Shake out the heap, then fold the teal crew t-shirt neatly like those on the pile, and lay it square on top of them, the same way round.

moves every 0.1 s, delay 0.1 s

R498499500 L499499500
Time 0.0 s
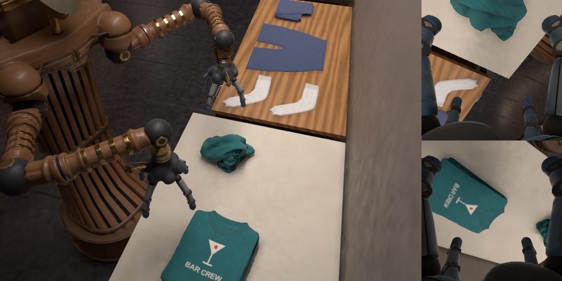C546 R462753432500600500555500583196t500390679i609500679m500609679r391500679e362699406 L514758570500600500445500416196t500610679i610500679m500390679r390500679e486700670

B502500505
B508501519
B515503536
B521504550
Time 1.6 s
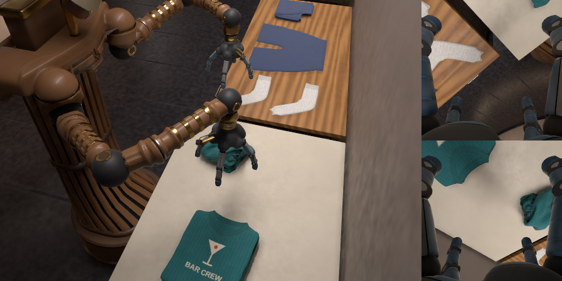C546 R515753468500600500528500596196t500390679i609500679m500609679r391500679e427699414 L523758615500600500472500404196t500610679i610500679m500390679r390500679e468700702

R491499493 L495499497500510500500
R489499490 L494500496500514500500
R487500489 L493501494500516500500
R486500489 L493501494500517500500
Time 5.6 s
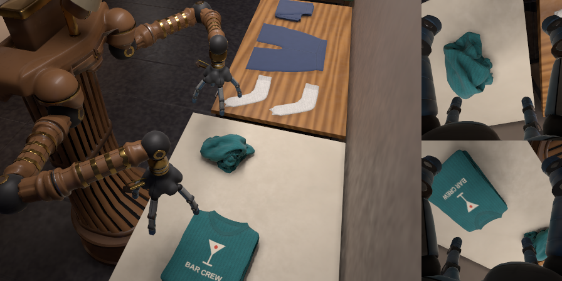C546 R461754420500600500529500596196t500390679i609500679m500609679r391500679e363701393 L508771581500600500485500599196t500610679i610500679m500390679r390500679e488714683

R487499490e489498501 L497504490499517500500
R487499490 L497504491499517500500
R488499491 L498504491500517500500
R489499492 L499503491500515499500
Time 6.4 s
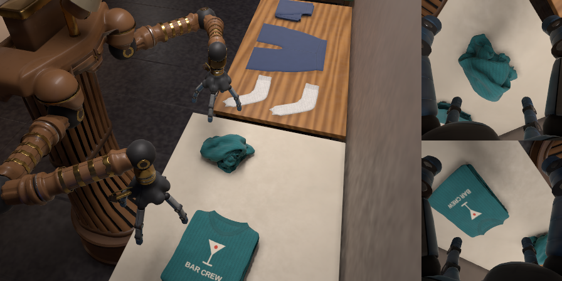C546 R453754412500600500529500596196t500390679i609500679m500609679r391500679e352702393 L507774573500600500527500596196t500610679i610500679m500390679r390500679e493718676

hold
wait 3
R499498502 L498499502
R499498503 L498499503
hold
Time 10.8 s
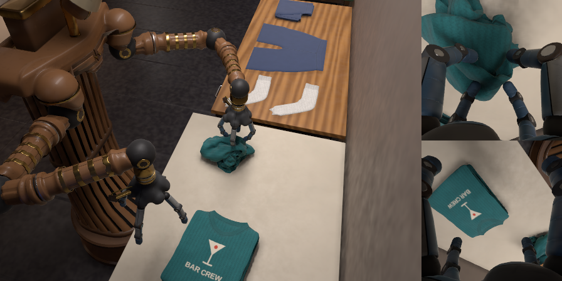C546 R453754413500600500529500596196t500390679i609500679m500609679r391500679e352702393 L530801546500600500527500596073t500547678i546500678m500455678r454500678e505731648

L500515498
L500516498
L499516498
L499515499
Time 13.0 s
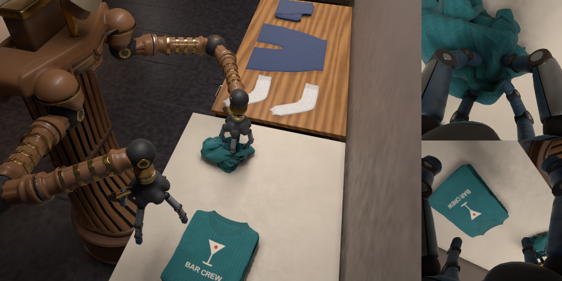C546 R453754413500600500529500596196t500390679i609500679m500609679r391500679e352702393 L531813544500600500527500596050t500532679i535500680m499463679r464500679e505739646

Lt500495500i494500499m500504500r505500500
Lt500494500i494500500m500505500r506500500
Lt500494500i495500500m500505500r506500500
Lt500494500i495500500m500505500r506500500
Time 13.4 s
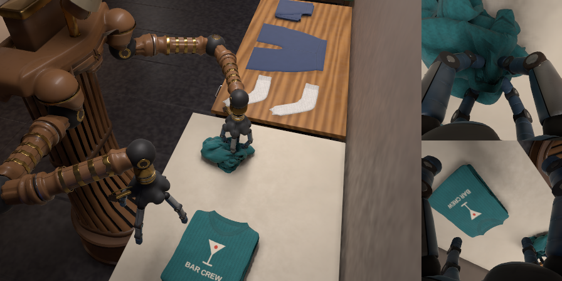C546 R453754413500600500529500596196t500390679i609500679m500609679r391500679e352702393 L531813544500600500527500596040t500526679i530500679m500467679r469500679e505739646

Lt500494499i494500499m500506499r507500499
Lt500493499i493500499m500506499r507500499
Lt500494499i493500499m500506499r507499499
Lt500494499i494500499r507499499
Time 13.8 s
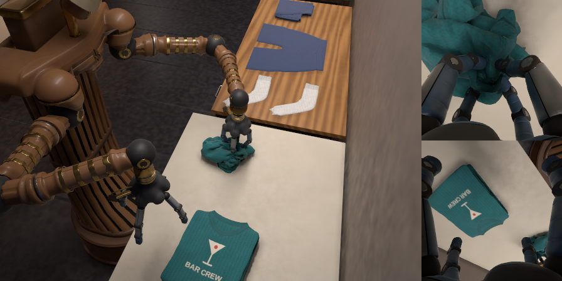C546 R453754413500600500529500596196t500390679i609500679m500609679r391500679e352702393 L531813544500600500527500596030t500520679i525500680m500471679r474501680e505739646

Lt500494499i493500499m500506499r507499499
Lt500494499i493500499r507500499
Lt500494499i493500499m500506499r508500499
Lt500493499i492500498m500502499r508500498
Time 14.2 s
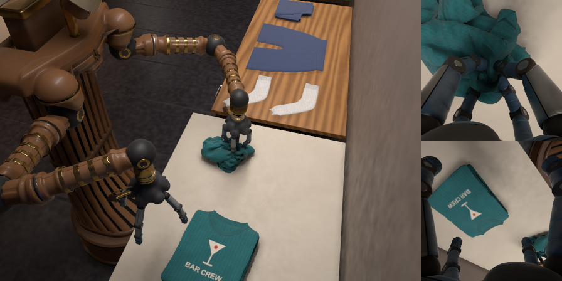C546 R453754413500600500529500596196t500390679i609500679m500609679r391500679e352702393 L531813544500600500527500596024t500516680i522500680m500473680r478500680e505739646

Lt500497498i495500497m500504498r505500497
Lt500487493i481500490m499518492r519500490
Lt500478486i468501480m499533482r532500480
Lt500472481i460501472m499540474r540500472
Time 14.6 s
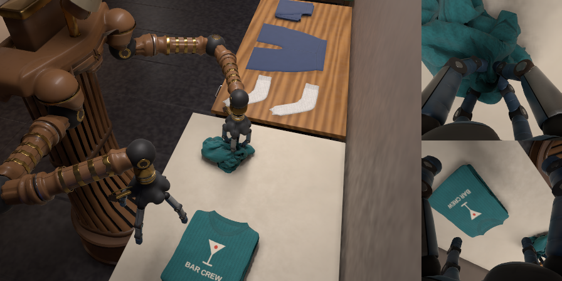C546 R453754413500600500529500596196t500390679i609500679m500609679r391500679e352702393 L531813544500600500527500596018t500513679i518499679m501476679r482500679e505739646

Lt500474482m499536476r537500473
hold
Lt500475483m498534477
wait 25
L499493501e501493499
L499485501
L499474500499500499500
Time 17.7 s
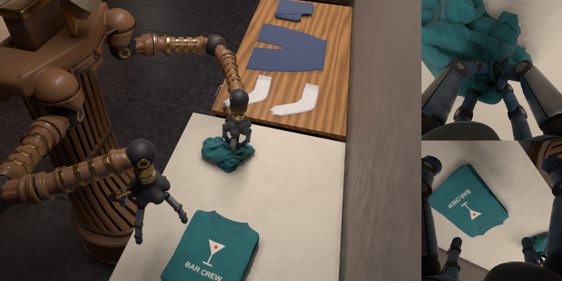C546 R453754413500600500529500596196t500390679i609500679m500609679r391500679e352702393 L531812544500600500527500596014t500512678i516499678m502479678r484499678e505737646

L499465499499500498500r535501474
L499458499499500498500e502478499
L498456499499501499500e502476498
L498455499499500498500e502475497
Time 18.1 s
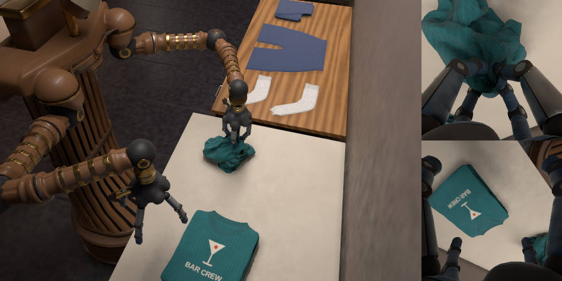C546 R453754413500600500529500596196t500390679i609500679m500609679r391500679e352702393 L531798544502600499527500596013t500512678i515498678m502479678r484499678e505730646

L498455498499500498500
L499455498499500499500
L498456498499500499500e500477495
L498456498499500498500e500475493
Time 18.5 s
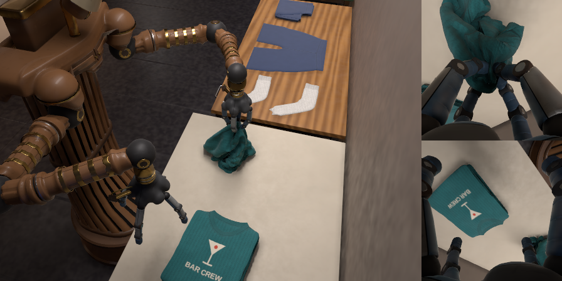C546 R453754413500600500529500596196t500390679i609500679m500609679r391500679e352702393 L530778542505600497527501596013t500512678i515498678m502479678r484499678e506719646

L498455497499500498500i465502474e500478493
L498455497498500496500e498476497
L497456497496500494500e497478499
L497456497495500493500e496480502
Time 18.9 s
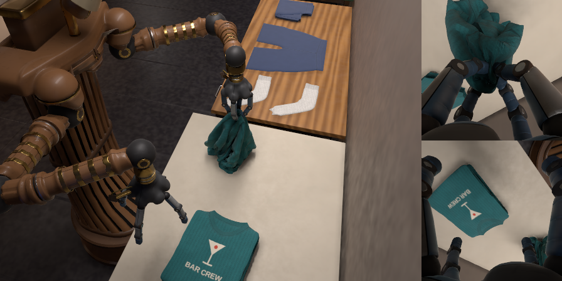C546 R453754413500600500529500596196t500390679i609500679m500609679r391500679e352702393 L530758540510599495528502596013t500512678i515498678m502479678r484499678e505708645

L497456497494500492500e495479503
L497456496494500491500e495480502
L497456494494500491500e495480500
L496456493494500492500e495480499
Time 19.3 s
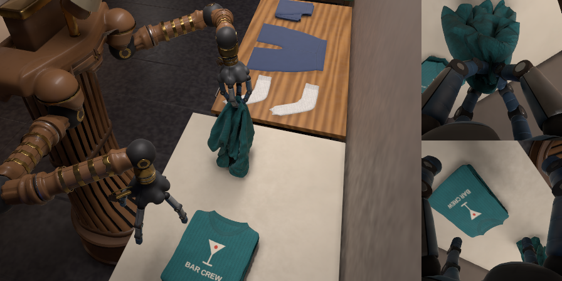C546 R453754413500600500529500596196t500390679i609500679m500609679r391500679e352702393 L529738538522597487528506596013t500511678i515498678m502479678r484499678e502698647

L496456494495500492500e495481499
L496456494495500491500e495482499
L496457494494500491500e494482499
L497456494494500491500e494482499
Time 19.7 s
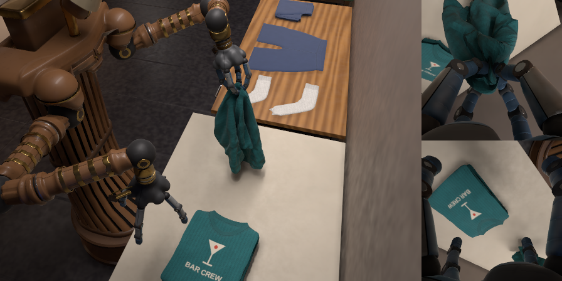C546 R453754413500600500529500596196t500390679i609500679m500609679r391500679e352702393 L528718534534592480529510595013t500511678i515498678m501479678r484499678e500689647

L497456494494500491500e494483498
L497456494494500491500e493482498
L497457495494501491500i465502475e493484499
L497456496494501491500e493485499
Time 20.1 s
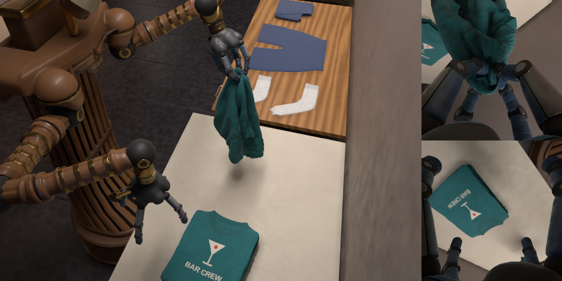C546 R453754413500600500529500596196t500390679i609500679m500609679r391500679e352702393 L528699530546584472531515594013t500511678i515498678m501479678r484499678e496680646

L498456497494500491500e493485499
L499457497493500491500e496490498
L498457497492500491500e504503493
L498457498492501491500e504504492
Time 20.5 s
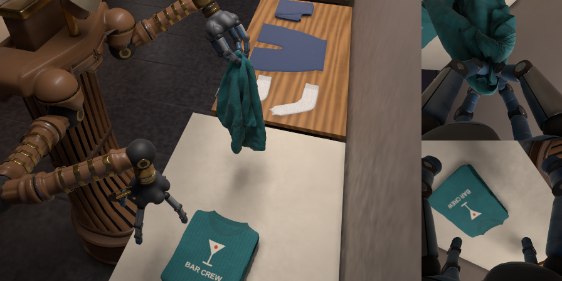C546 R453754413500600500529500596196t500390679i609500679m500609679r391500679e352702393 L527679528556575464534519592013t500511678i515498678m501479678r484499678e493673646

L499457498492501492500
L499455498492500491500
L498455498492500491500e501497492
L498456499492501491500e505503488
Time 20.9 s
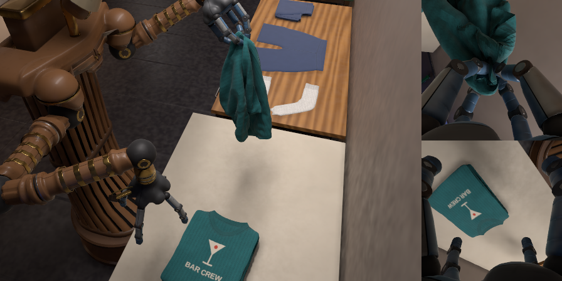C546 R453754413500600500529500596196t500390679i609500679m500609679r391500679e352702393 L528659526564563456537525589013t500511678i515498678m501479678r484499678e493671644

L500457499492501491500
L501458499492500491500
L499457499492500491500e501497490
L499458499493501492500e505503484
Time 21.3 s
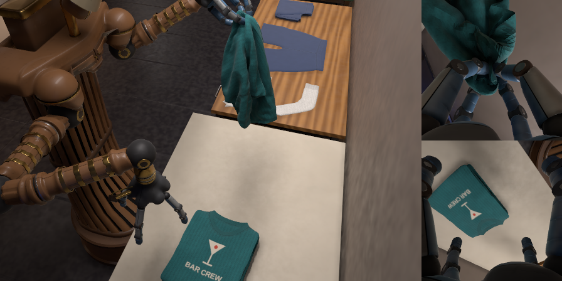C546 R453754413500600500529500596196t500390679i609500679m500609679r391500679e352702393 L528639524570549449542530586013t500511678i515498677m501479678r484499678e493670640

L500463499493501492500e503502488
L500473500494500494500
L499482502496500496500
L499490503498500497500
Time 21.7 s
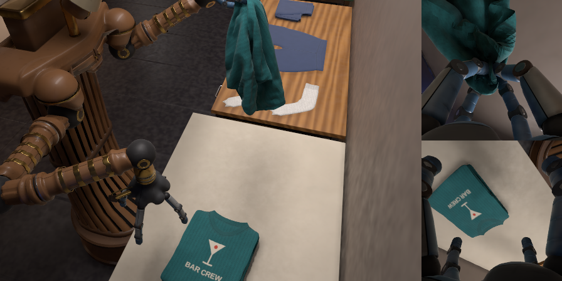C546 R453754413500600500529500596196t500390679i609500679m500609679r391500679e352702393 L529623523574537444546533583013t500511678i515498677m501479678r484499678e494669635

hold
L499499502
hold
hold
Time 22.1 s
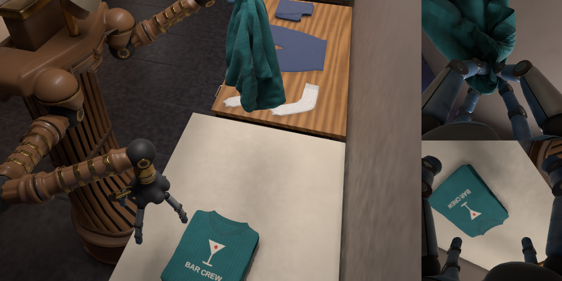C546 R453754413500600500529500596196t500390679i609500679m500609679r391500679e352702393 L529621523575535444546533582013t500511678i515498677m501479678r484499678e493669635

L498499502499500499500
hold
hold
hold
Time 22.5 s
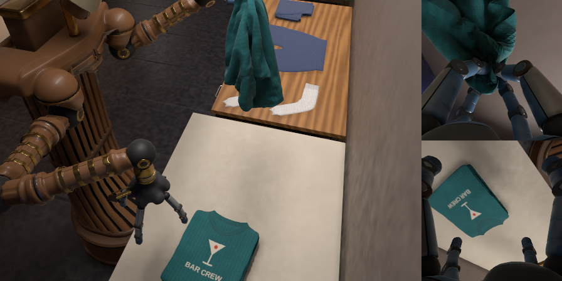C546 R453754413500600500529500596196t500390679i609500679m500609679r391500679e352702393 L528621523575534443547533582013t500511678i515498677m501479678r484499678e493669635

hold
L500543502
L500587502e522555523
L501597503e520561525
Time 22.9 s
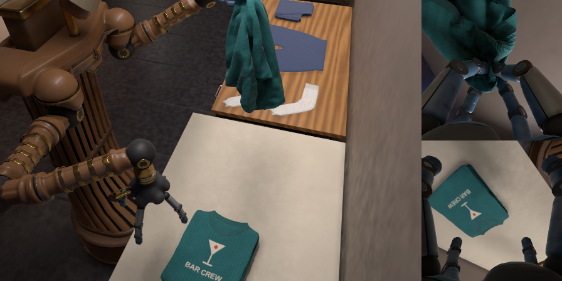C546 R452754413500600500529500596196t500390679i609500679m500609679r391500679e352702393 L528628523575534444546533582013t500511678i515498677m501479678r484499678e496674637

L499561503e511539513
L497516501
L496459500
L497413500e484446477
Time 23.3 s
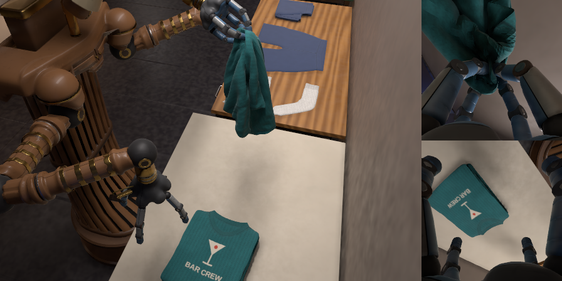C546 R453754413500600500529500596196t500390679i609500679m500609679r391500679e352702393 L529655523575533443547534582013t500511678i515498677m501479678r484499678e501690645

L497415501e482447478
L497457502
L501511503
L502566500
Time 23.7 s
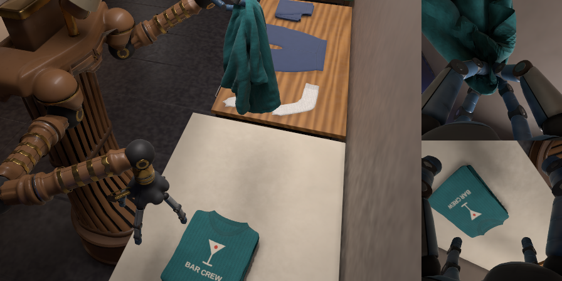C546 R452754412500600500529500596196t500390679i609500679m500609679r391500679e352702393 L527626522575535443547533582013t500511678i515498677m501479678r484499678e495671637

L501599497e521561518
L498582496e514549516
L495537498
L494481498
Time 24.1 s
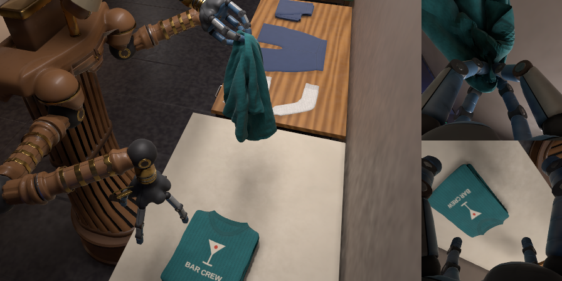C546 R453754413500600500529500596196t500390679i609500679m500609679r391500679e352702393 L529659521575533443547534582013t500511678i515498677m501479678r484499678e502692644

L496429496
L496406494e482441471
L496438497
L498487501
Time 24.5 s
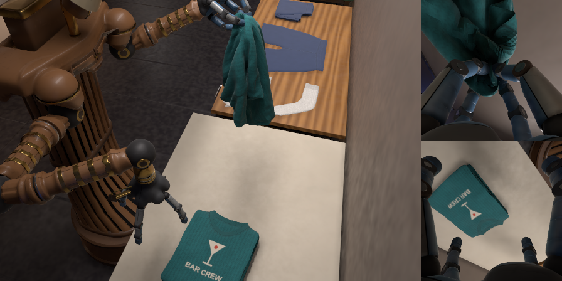C546 R452754413500600500529500596196t500390679i609500679m500609679r391500679e351702393 L527636518575534443547533582013t500511678i515498677m501479678r484499678e497676636

L501548497
L499595490e521554511
L497596489e518553510
L495551495e508527504
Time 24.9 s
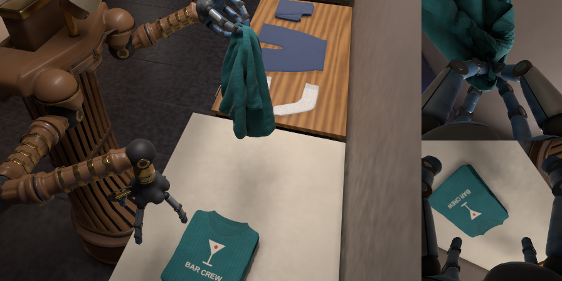C546 R453754413500600500529500596196t500390679i609500679m500609679r391500679e352702393 L527653515575534444546534582013t500511678i515498677m501479678r484499678e501686637

L493494498
L489435498
L487409497e483445473
L490440498e486462483
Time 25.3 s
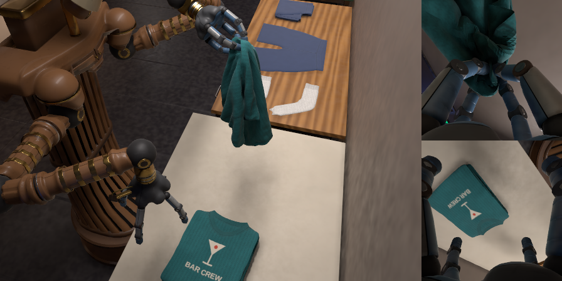C546 R453754413500600500529500596196t500390679i609500679m500609679r391500679e351702393 L525653512575533443547534582012t500511678i515498677m501479678r484499678e501685635

L497493500
L498555496
L492599491e520552507
L490584492e514542505
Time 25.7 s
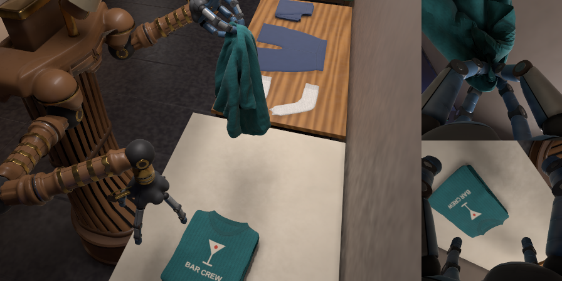C546 R452754413500600500529500596196t500390679i609500679m500609679r391500679e352702393 L521649510575535444546533582012t500511678i515498677m501479678r484499678e500681632

L492535497
hold
L496498502
L499499502500500501500
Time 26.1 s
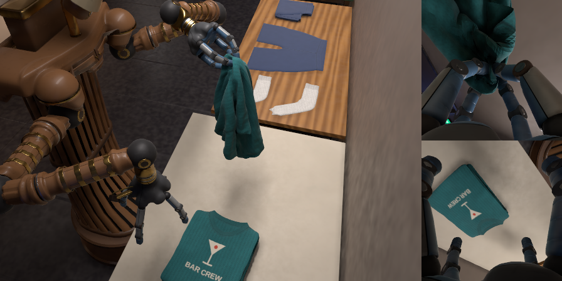C546 R453754413500600500529500596196t500390679i609500679m500609679r391500679e352702393 L519671507575533443547534582012t500511678i515498677m501479678r484499678e503691634

hold
hold
hold
hold
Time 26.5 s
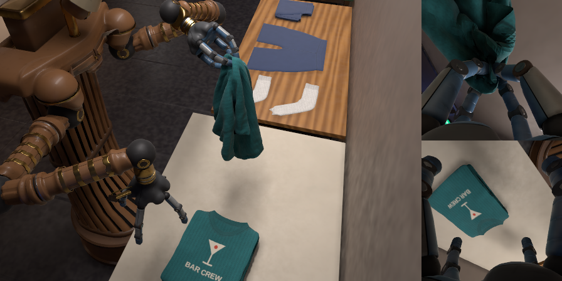C546 R453754413500600500529500596196t500390679i609500679m500609679r391500679e352702393 L519671507575534443546534582012t500511678i515498677m501479678r484499678e503691633

L498498503
hold
hold
hold
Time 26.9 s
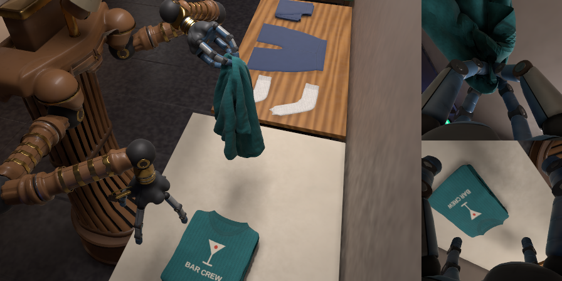C546 R453754413500600500529500596196t500390679i609500679m500609679r391500679e352702393 L519671508575534443546534582012t500511678i515498677m501479678r484499678e503691634

hold
hold
hold
hold
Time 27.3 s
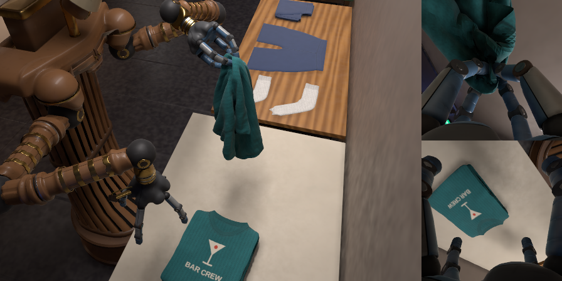C546 R453754413500600500529500596196t500390679i609500679m500609679r391500679e352702393 L519671508575534443546534582012t500511678i515498677m501480678r484499678e503691634

hold
hold
hold
hold
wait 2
